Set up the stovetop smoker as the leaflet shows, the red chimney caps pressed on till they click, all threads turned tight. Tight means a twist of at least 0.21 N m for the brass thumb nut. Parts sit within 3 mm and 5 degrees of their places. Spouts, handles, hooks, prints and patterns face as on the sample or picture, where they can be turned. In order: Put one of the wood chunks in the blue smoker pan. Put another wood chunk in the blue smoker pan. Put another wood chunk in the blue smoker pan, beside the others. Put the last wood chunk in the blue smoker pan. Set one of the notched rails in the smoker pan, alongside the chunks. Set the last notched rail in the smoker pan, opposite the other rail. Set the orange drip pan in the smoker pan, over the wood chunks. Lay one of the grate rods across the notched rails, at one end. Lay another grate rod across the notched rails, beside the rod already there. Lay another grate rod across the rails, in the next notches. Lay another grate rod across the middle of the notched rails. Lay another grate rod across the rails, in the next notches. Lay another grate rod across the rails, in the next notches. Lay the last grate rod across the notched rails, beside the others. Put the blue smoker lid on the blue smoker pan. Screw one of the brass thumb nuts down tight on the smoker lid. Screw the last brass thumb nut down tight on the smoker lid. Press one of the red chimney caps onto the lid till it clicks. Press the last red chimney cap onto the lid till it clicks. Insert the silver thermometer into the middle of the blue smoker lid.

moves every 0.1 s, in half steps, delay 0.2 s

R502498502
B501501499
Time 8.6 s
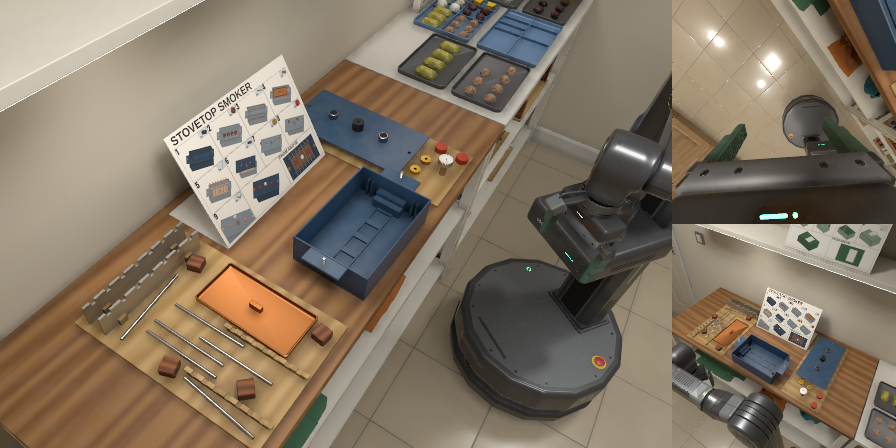C549 R616691402500600500463500593110e676612469

R500500502 B503505496
B506510493
B509515489
B512519485
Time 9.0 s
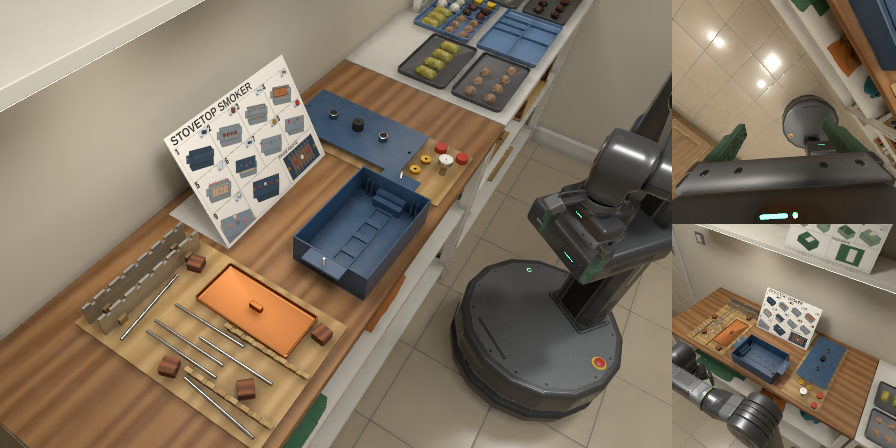C549 R615690401500600500464500593110e676612468

B516524482
B519528479
B521532475
B523536472
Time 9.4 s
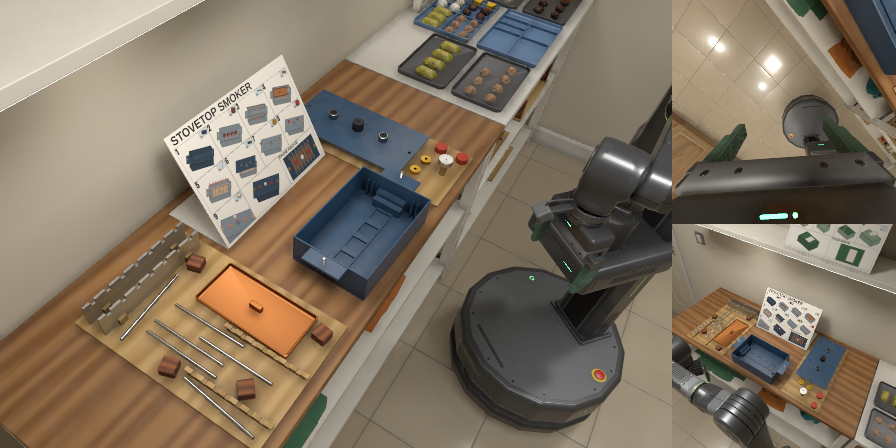C549 R608690395500600500468500595110e673612460

B526540469
B529544466
B532547463
B534550461
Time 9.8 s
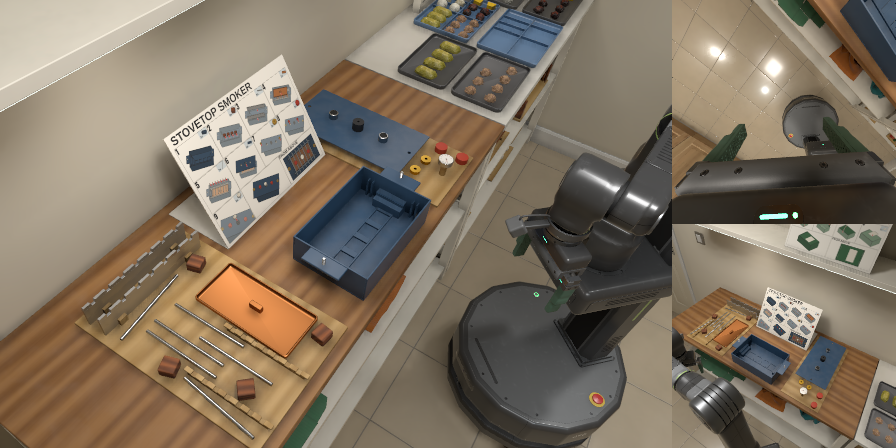C549 R596691385500600500476500597110e666612445

B535552460
B537555458
B538557456
B540558454
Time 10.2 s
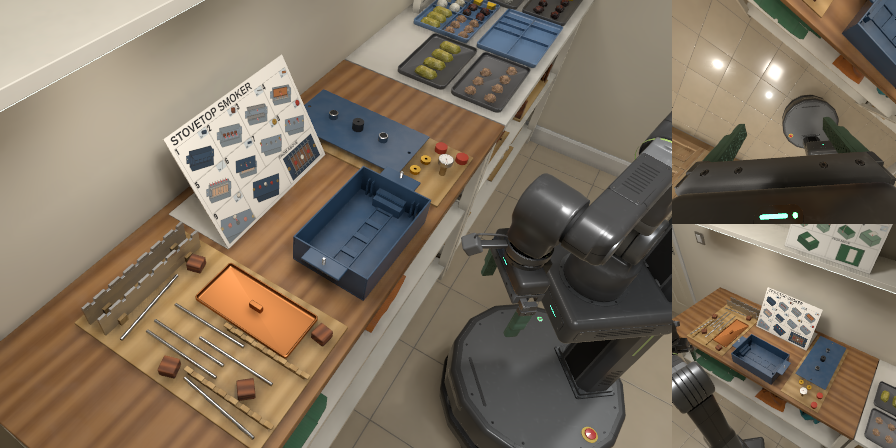C549 R577691373500600500488500599110e654612425

B541559453
B542560453
B542561452
B542562452
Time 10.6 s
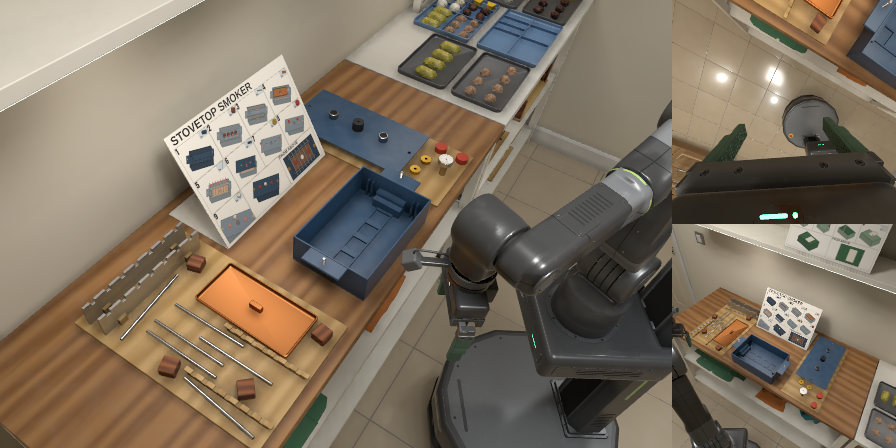C549 R553691362500600500502500600110e637612403

B542562452
B542561452
B541560453
B540559454
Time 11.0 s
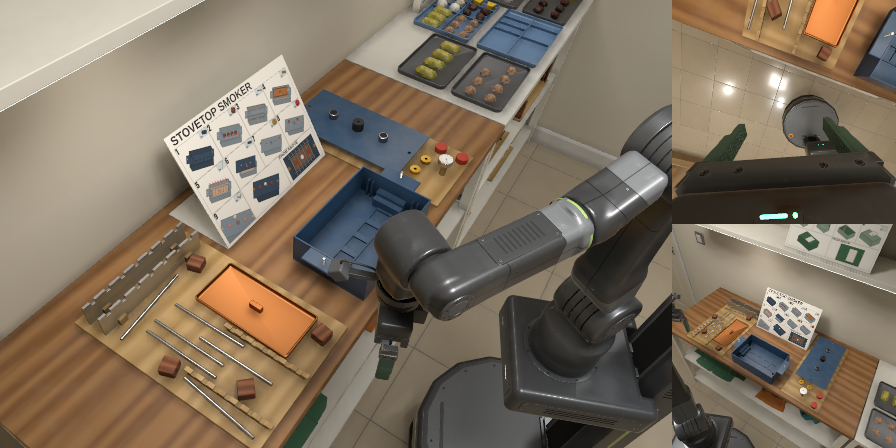C549 R527691353500600500516500599110e617612382

B539558455
B538556456
B536553458
B534551460
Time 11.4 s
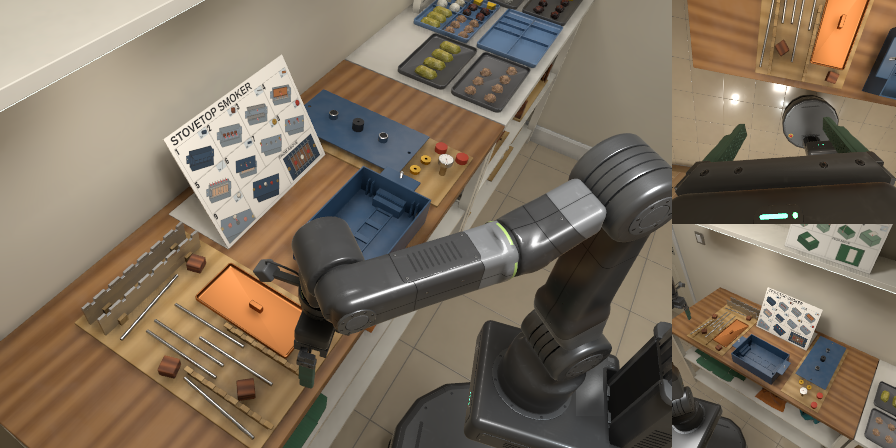C549 R502691349500600500530500595110e594612365

B532548463
B530545465
B528542468
B526538470
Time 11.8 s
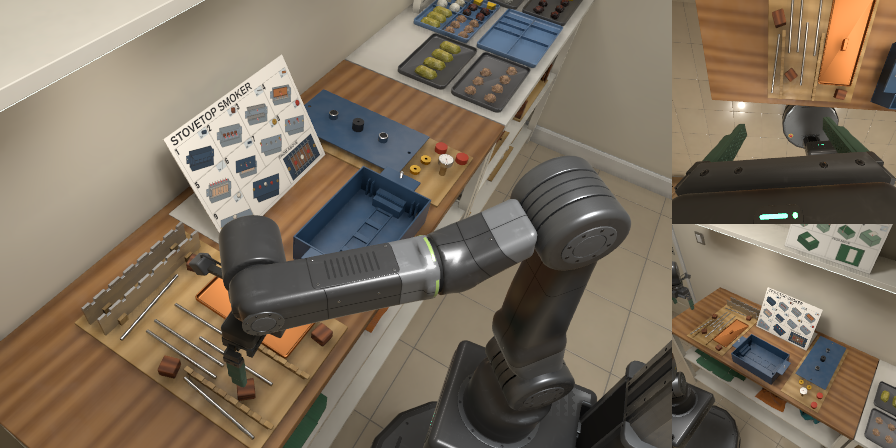C549 R480691349500600500541500591110e572612353

B523534473
B520530477
B516526480
B513522484
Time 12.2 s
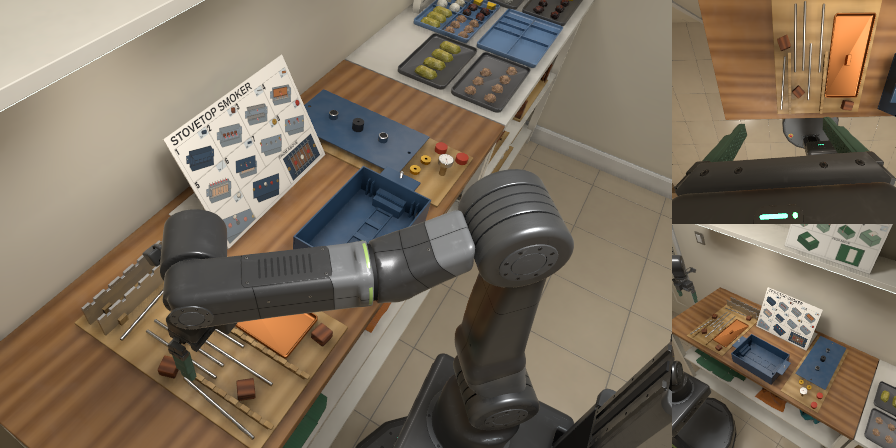C549 R463691351500600500549500587110e555612346

B511517487
B508512491
B505507494
hold
